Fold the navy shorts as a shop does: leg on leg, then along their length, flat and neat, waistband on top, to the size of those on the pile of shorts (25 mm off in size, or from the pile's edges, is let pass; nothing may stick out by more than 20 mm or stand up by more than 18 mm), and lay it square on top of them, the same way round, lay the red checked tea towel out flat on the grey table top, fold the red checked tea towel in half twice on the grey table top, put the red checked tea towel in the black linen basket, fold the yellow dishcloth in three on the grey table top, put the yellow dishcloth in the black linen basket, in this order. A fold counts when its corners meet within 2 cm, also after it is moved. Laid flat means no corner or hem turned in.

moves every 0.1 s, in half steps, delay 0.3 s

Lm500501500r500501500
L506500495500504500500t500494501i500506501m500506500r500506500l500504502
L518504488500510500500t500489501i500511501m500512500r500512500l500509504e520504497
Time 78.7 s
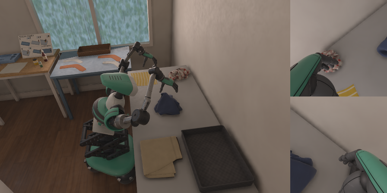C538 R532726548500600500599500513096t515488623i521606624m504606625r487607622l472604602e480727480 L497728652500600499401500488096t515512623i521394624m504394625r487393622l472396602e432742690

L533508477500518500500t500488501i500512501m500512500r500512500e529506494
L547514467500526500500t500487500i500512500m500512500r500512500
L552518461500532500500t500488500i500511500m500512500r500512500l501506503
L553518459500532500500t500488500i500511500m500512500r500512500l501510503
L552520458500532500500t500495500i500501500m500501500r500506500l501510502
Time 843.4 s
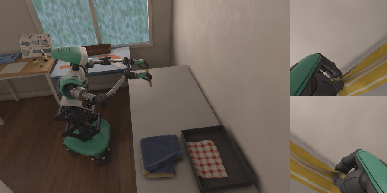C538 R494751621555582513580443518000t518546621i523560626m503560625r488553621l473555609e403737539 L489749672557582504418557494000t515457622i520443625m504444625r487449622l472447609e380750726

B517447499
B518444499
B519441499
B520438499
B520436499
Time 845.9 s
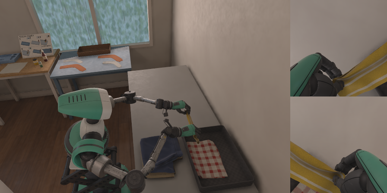C538 R568751454556582512581443517000t518546621i523560626m503560625r488553621l473555609e475737375 L563749505557582503418557496000t515457622i520443625m504444625r487449622l472447609e455750562

B514456499
B513459499
B512463500
B510468500
B509473499
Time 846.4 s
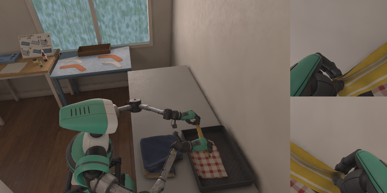C538 R579751426556582512581443516000t518546621i523560626m503560625r488553621l473555609e487737345 L575749477557582503418557496000t515457622i520443625m504444625r487449622l472447609e468750532

B507477499
B506482500
B504486500
B503491500
hold
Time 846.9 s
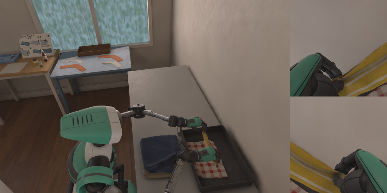C538 R585751413556582512581443516000t518546621i523560626m503560625r488553621l473555609e492737333 L581750464557582503418557496000t515457622i520443625m504444625r487449622l472447609e473750520

hold
hold
hold
hold
R507502500 L507502500
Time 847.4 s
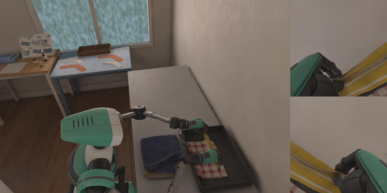C538 R586751411556582512581443516000t518546621i523560626m503560625r488553621l473555609e494737329 L582749462557582503418557496000t515457622i520443625m504444625r487449622l472447609e475750516

R515504506 L515504506
R526508511 L526508511
R532514513 L532512513
R535518513 L535518513
R534520511 L534520511
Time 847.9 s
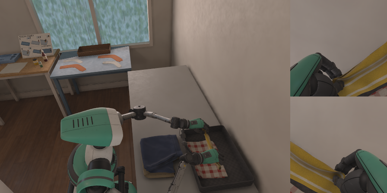C538 R588752411556582512581443516000t518546621i523560626m503560625r488553621l473555609e495737330 L584750462557582503418557496000t515457622i520443625m504444625r487449622l472447609e475750516

R532522513500500497500 L532522513
R530524514 L530524514
R528526512 L526528511
R526528511 L525530513
R523532509e507508522 L522532511
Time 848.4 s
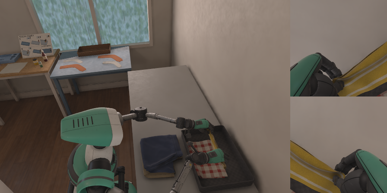C538 R598758415556582511580443517000t518546621i523560626m503560625r488553621l473555609e498740339 L594756466557582503418557496000t515457622i520443625m504444625r487449622l472447609e478751512

R517534510e505508521 L519534508
R513534506e501512516 L513536506
R507536505 L507534505
R500530500 L500532500
R497524500 L497524500
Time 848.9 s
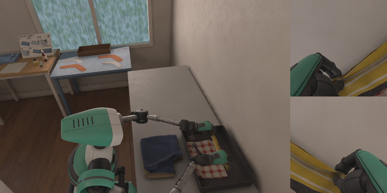C538 R604766418556582511580443517000t518546621i523560626m503560625r488553621l473555609e499742344 L599765469557582503418557496000t515457622i520443625m504444625r487449622l472447609e479753509

R498510499 L497510500
R497502500
hold
L498498499
hold
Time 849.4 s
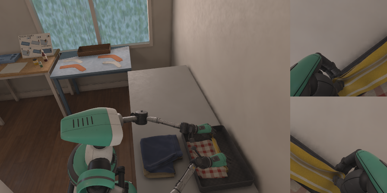C538 R604772418556582511580443517000t518546621i523560626m503560625r488553621l473555609e499745346 L600771469557582503418557496000t515457622i520443625m504444625r487449622l472447609e478756508

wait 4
R497502500 L497502500
R496506499 L496506499
R492512497 L493512500
R490514498 L490514498
R488514496 L488514496498500499500e493504510
R488514496 L488514496
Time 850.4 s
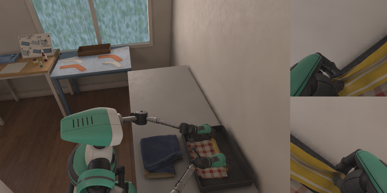C538 R603773418556582511580443517000t518546621i523560626m503560625r488553621l473555609e499746345 L599772469557582503418557496000t515457622i520443625m504444625r487449622l472447609e477757509

R486514495502500501500 L487514498499500502500
R485512497500500503500 L483514496
R485512497 L483510496500502503500
R483512496499500502500 L483510496
R483512496500500503500 L485512497500500503500
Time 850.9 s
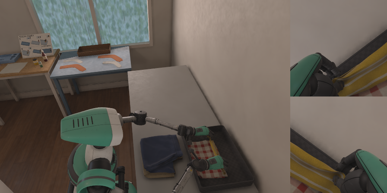C538 R600777417556582512580443516000t518546621i523560626m503560625r488553621l473555609e498748343 L596776468557582502418557496000t515457622i520443625m504444625r487449622l472447609e476759511

R484510498499500504500 L484512498
R484510498e499496492 L484510498499500504500
R484510498499500504500 L484510498499500504500
R485508497499500504500 L482508497499500504500
R484510498499500504500 L484510498501500506500
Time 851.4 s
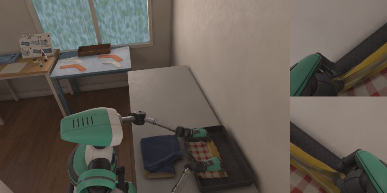C538 R595781416554584511582445517000t518546621i523560626m503560625r488553621l473555609e496749339 L591779467555583502417555496000t515457622i520443625m504444625r487449622l472447609e473761513

R486508500499500504500 L487508498501500506500
R490506500 L491506499
R496502499499500502500 L496502499499500502500
R498500499
hold
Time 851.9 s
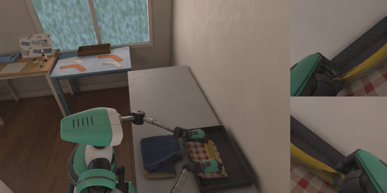C538 R592783416551585511584448517000t518546621i523560626m503560625r488553621l473555609e496750337 L587782467552586502415552496000t515457622i520443625m504444625r487449622l472447609e472761514

hold
R496500499499500502500 L496500499500500503500
R494502498499500504500 L493502500
R491506499500500507500 L487504501501500506500
R487508501500500507500 L486508500501500508500
R484508501499500509500 L486508500500500510500
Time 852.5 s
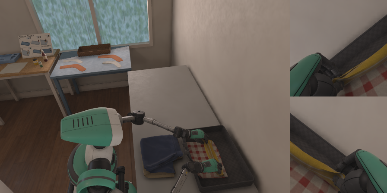C538 R591783416550586510584449517000t518546621i523560626m503560625r488553621l473555609e496749337 L587782467550586502414550496000t515457622i520443625m504444625r487449622l472447609e472761514

R486510500499500509500 L486508502500500510500
R486508500499500509500 L484508501500500510500
R484508501498498510500 L484508501500500510500
R484508501498498510500 L486508500500500510500
R486508500498500510500 L486508500499500509500
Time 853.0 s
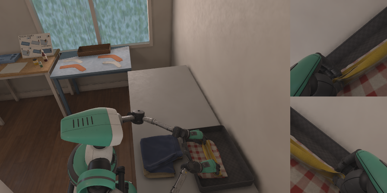C538 R588786415543590509588456518000t518546621i523560626m503560625r488553621l473555609e495749336 L583784467544590502410544496000t515457622i520443625m504444625r487449622l472447609e471760516

R488506499 L488506499500500507500
R492504501499500504500 L492504501500498507500
hold
R498500499499500502500
hold
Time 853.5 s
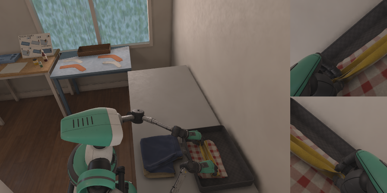C538 R584788415536593508591463519000t518546621i523560626m503560625r488553621l473555609e495748336 L580787467537593502407537496000t515457622i520443625m504444625r487449622l472447609e471760516

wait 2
Rt500512494i498486495m501493497r500501500l500501500 Lt502485493i500513495m500505497r500498500l500498501
Rt498499500i498493498m501497499r500504500l500504500 Lt501498499i501504498m500500499r500494500l500494501
Rt498490503i498498499m500499500r500506500l500506500 Lt500508502i501499500m500497501r500493499l500493500
Rt498488503i499500499m500500501r500506500 Lt500509502i500497500m500496501r500493500l501495499
Rt498489503m500501500l500503500 Lt499509502l500496500
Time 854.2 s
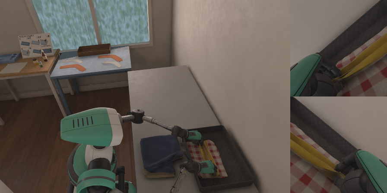C538 R583788415535593507591464519000t517545622i522560626m504559625r488554621l473556609e495748336 L579787467535593502407535495000t515457622i521443625m504444624r487447622l472445610e471760516

Rt499494501i500503501m500502500r500503500l500503500 Li500497500m500497500r500497500l500496500
R499498502i500503501m500503500r500503500l500503500 Lt500503500i500497500m500497500r500497500l500496500
R499496502i500502500m500502500r500502500 L498496499t500502500l500497500
Rt500497500i500503500m500504500r500503500l500504500 Lt500503500i500496500m500497500r500496500l500496500
R498494499t500499500i500501500m500501500r500501500l500502500 L497494500i500498500
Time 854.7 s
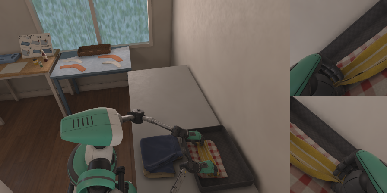C538 R583788415535593507591464519013t515532625i521561626m504560625r488561621l472562609e495748336 L579787467535593502407535495012t515467624i521440625m504440625r487440622l472438609e471760516

R496494499t500495500i500505500m500505500r500505500l500505500 L497494500t500505500i500496500m500496500r500495500l500495500
R496494499t500499500i500502500m500501500r500502500l500501500 L496494499t500503500i500498500r500498500l500498500
R496494499t500494500i500506500m500505500r500506500l500505500 L496494499t500505500i500495500m500495500r500495500l500495500
R496494499t500499500i500501500m500501500r500501500l500501500 L496494499t500502500i500498500m500498500r500498500l500498500
R496494499t500494500i500506500m500506500r500506500l500506500 L497494500t500505500i500495500m500495500r500495500l500495500
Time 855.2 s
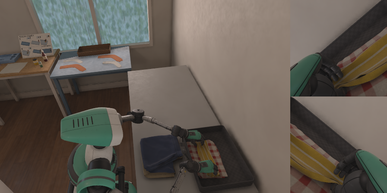C538 R583787415535593507591464519022t515528625i521565625m504565625r487566621l472568609e495748336 L578786467535593502407535495023t515472624i521434625m504434625r487433622l472432609e471760516

R496494499t500499500i500501500m500501500r500501500l500501500 L497494500t500502500i500498500m500498500r500498500l500498500
R496494499t500494500i500506500m500506500r500506500l500506500 L496494499t500506500i500494500m500494500r500495500l500494500
Rt500499500i500501500m500501500r500501500l500501500 L496494499t500502500i500498500m500498500r500498500l500498500
R498496499t500494500i500506500m500506500r500506500l500506500 L496496499t501506500i500495500m500495500r500495500l500495500
R498496499
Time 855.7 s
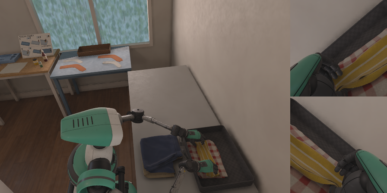C538 R582786415535593507591464519031t515524625i521570626m504570625r487571621l472572609e495747335 L578785467535593502407535495032t515476624i521430625m504430625r487429622l472427609e471759517

R497496500 L497498500t500503500
R497498500 Lt500501500
hold
L500500500
hold
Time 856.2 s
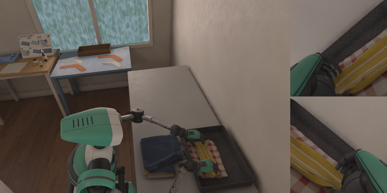C538 R581785415535593507591464519043t514518625i521576626m504576626r487577622l472578609e495747335 L577784466535593502407536495043t515482624i521424625m504424625r487423622l472421609e470759517

hold
Ri500499500r500499500 L498496499t500501500i500498500m500498500r500498500l501498500
R497498500t501499500i500501500m500501500r500501500l500501500 L497492500t500503500i500497500m500497500r500497500l501497500
R496498499t501496500i500503500m500503500r500503500l500503500 L497490500i500497500l500497500
R496498499t500499500i500501500m500501500r500501500l500501500e501492496 L497488500m500498500r500498500e501490506
R496498499t500496500i500504500m500504500r500503500l500504500 L498484499t500503500i500498500m500498500r500498500l500498500
R496498499t500498500i500502500m500502500r500502500l500502500 L498482499i500498500m500498500r500498500l500498500
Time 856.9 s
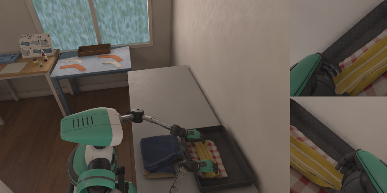C538 R581785415535593507591464519044t515518625i521576626m504576626r487577622l472579609e495747335 L577783466535593502407535495046t515484624i521422625m504422625r487422622l473420609e470759517

R496498499t500496500i500504500m500504500r500504500l500504500 L498480499t500503500i500497500m500497500r500497500l500497500
R496498499 L500480500m500498500
L500486500
hold
hold
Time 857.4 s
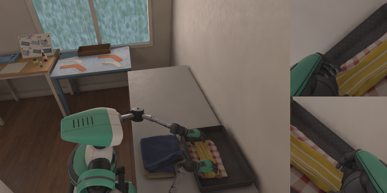C538 R580785415535593507591464519054t515513625i521581626m504581626r487582622l472584609e495746334 L576779466536593502407536495054t515488624i521419625m504418625r487418622l472415609e471757518

hold
R497492500 L500496500
R496484499 L499490502
R496476499 L499484502
R497470498 L499480502
R500466497 L499480504
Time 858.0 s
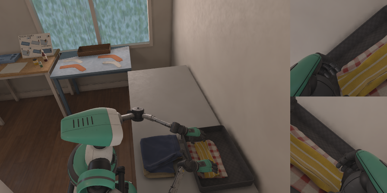C538 R580784415535593507591464519056t515512625i521582626m504582626r487583622l472585609e495746333 L577777466535594502407535495055t515488624i521418625m504418625r487417622l472415609e471756518

R502466497 L499480504500502500500
R505466496498494506500 L500478507501506506500
R507466493496488512500 L503478510501510513500
R511466491496486517500 L503478510500514517500
R513470492496486517500 L504480508500514517500
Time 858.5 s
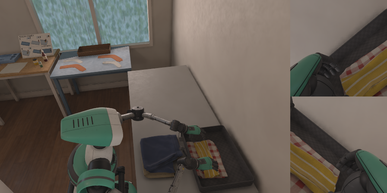C538 R579777414535593507591464519056t515512625i521582626m504582626r487583622l472585609e495743333 L576773467535594502407535496055t515488624i521418625m504418625r487417622l472415609e471755519

R512474494496490512500 L503484507501512513500
R509482494497492508500 L502488504499508509500
R504490498499496504500 L500492503499504504500
hold
R500498500500500500500
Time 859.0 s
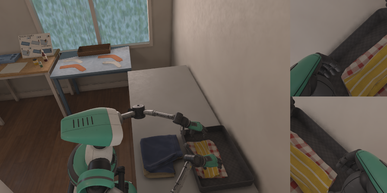C538 R582769413522597507592477530056t515512625i521582626m504582626r487583622l472585609e497737334 L577768469523597499403523507056t515488624i521418625m504418625r487417622l472415609e474750518

hold
R498500499
R498500499
hold
hold
L499500502
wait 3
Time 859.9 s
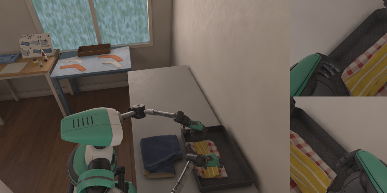C538 R582768412520598507592479532056t515512625i521582626m504582626r487583622l472585609e497737335 L577767469521598498403521508056t515488624i521418625m504418625r487417622l472415609e474749518

R502496490501494498500 L500496510500506500500
R507492476501488498500e491494479 L501492523500514497500
R510490461502482497500e485494470 L503490537498522496500
R512488452502476494500 L502488546498526496500
R514490446503474492500 L503488551499528494500
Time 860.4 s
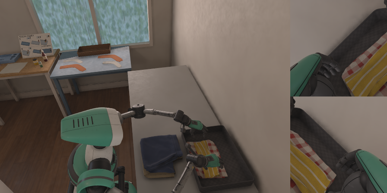C538 R583768411520598508591478535056t515512625i521582626m504582626r487583622l472585609e497737334 L577767471521598498403522511056t515488624i521418625m504418625r487417622l472415609e474749518

R513492443503474492500 L504494554499530494500
R514494442503474495500 L505496555496530495500
R514496442503472495500 L504498557496530495500
R515498440505470493500 L504500557496530495500
R515502440503470495500 L503500558496530495500
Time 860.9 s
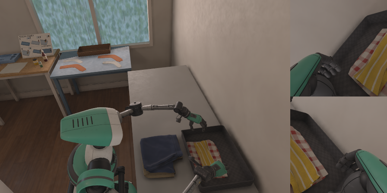C538 R587766396522596516579473555056t515512625i521582626m504582626r487583622l472585609e491738324 L578765485525596489411527537056t515488624i521418625m504418625r487417622l472415609e468748524

R514504439503472495500 L504502557498530496500
R513506443503472495500 L502502556498528496500
R511506454502476497500 L502502546498524496500
R506504467502482497500 L501502533498518496500
R503502482 L500502517
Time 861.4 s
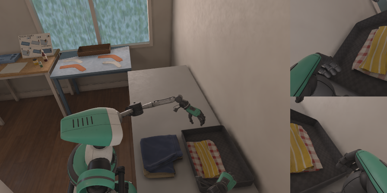C538 R591766381521594526560467573056t515512625i521582626m504582626r487583622l472585609e490742324 L579765500525595479425532558056t515488624i521418625m504418625r487417622l472415609e470748523

hold
hold
hold
L506502499500500497500
L510504500496500495500
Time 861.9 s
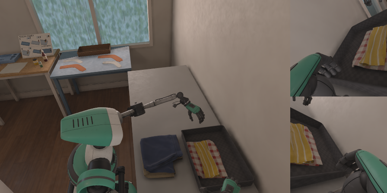C538 R592767377520594529554465577056t515512625i521582626m504582626r487583622l472585609e491742326 L579765504525594476431534564056t515489624i521418625m504418625r487417622l472415609e472747521

L516506499491502491500
L520508499488502489500
L523510499489502488500
L523510499489500488500
L523510499489500488500
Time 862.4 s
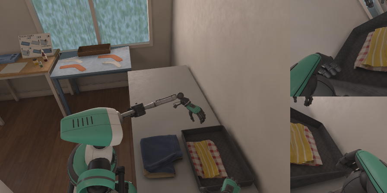C538 R592767377520594528554465577056t515512625i521582626m504582626r487583622l472585609e491742326 L582767504530591471434542562056t515489624i521418625m504418625r487417622l472415609e474748518

L522510501491500489500
L519508501493500490500
L513504499493500493500
L506502499
hold
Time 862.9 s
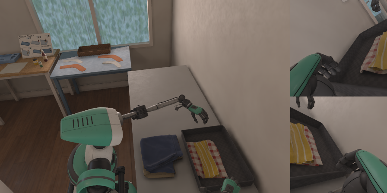C538 R592767377520594528554465577056t515512625i521582626m504582626r487583622l472585609e491742326 L588769504539584463439554558056t515489624i521418625m504418625r487417622l472415609e478747513

hold
R494494498499502502500t500497500i500502500m500502500r500502500l501502500 L494492505502498501500t500503500i500498500m500498500r500498500l500498500
R489488495497506500500t500492500i500508500m500508500r500508500l501506499 L484486508503496502500t500508500i500492500m500492500r500492500l500494499
R482478495497510500500t500488500i500512500m500512500r500512500l500509498e481488467 L474478513504492505500t500512500i500488500m500488500r500488500l500491498e457518550
R476474493499512502500l500507498e476486461 L464470516505488506500e451514559
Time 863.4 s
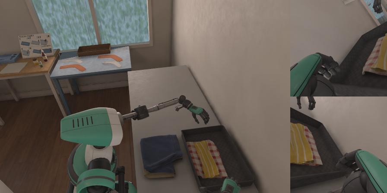C538 R591767377519594528554466577057t515511625i521583626m504583626r487583622l472586609e491742325 L589769504540583462439555557057t515489624i521417625m504417625r487417622l472414609e478747512

R471472492499512502500l500504498 L461470517505488506500
R471474492499514502500l500502499 L461470517505488506500i500499500l500498499
R471476492499514502500 L460472516504488508500
R470476491499514502500t500496500i500504500m500504500r500504500l499506497 L460472516504486508500t500503500i500497500m500497500r500497500l500497499
R468474490499512502500t500491499i500510499m500510500r500508500l499509496 L458472514506486509500t500508500i500495501m500492500r500492500l500493497
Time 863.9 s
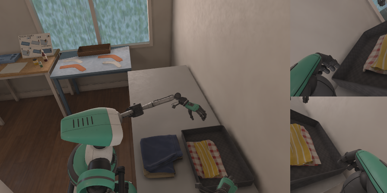C538 R586761375521595524563468571080t515499625i521594626m504594626r487595622l473593608e485739316 L580762508539587470431549553080t515501624i521406625m504406625r487405622l472405607e466751525

R467476491499512502500t500490498i500510499m500511500r500511500l500508496 L456472513506486509500t500510499i500490499m500489500r501492500l500493496
R467478491498512503500l500507497 L458474512504488508500r501493500l500493496
R467480491498512503500l500504498 L458478512503486507500i500496499r500495500
R467480491499512502500 L458478512503486507500i500497499
R464480492499512502500 L455478512504486508500t500501500
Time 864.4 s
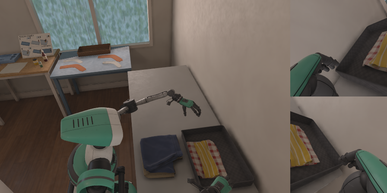C538 R578755372523595520571470564096t515490624i521605624m504605626r487605622l472601604e480737310 L570756512536591479422542547096t515510624i521397625m504396626r488397622l473400605e457748533

R463482491499512504500 L453478511503486510500
R463482491499512504500 L454478509503486510500
R463482491499512502500 L454480509504488508500
R463482491499512502500 L454480509504488508500
R463484491499512502500 L453482508504486508500
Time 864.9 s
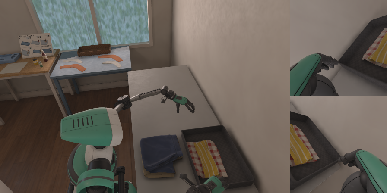C538 R568749369523596516579472554096t515488623i521604625m504606626r487607622l472604602e471734303 L557750515531594487413534536096t515512623i521394624m504394625r487393622l473398603e444743541

R463486491498512503500 L454482507503486507500
R469490493498510503500 L462486505503490507500
R476492495499506502500 L473490503501494506500
R488496499 L487496501500496503500
L496498499
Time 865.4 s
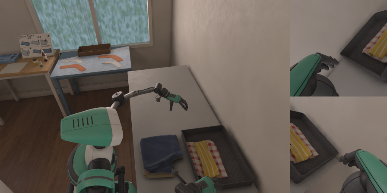C538 R559746366523597512585474546096t515488623i521604625m504606626r487607622l472604602e465732299 L545745517526596493407527526096t515512623i521394624m504394625r487393622l473398603e434738544

hold
hold
R498498499
hold
hold
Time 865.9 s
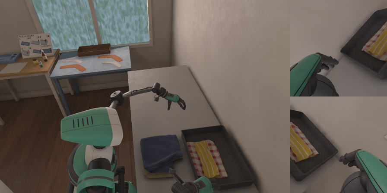C538 R557745366523597511586474545096t515488623i521604625m504606626r487607622l472604602e464732298 L543745517525597494407526525096t515512623i521394624m504394625r487393622l473398603e433737545

hold
hold
hold
hold
hold
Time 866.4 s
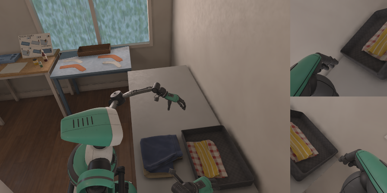C538 R557745366523597511586474545096t515488623i521604625m504606626r487607622l472604602e464731298 L543745517525597494407526525096t515512623i521394624m504394625r487393622l473398603e433737545

hold
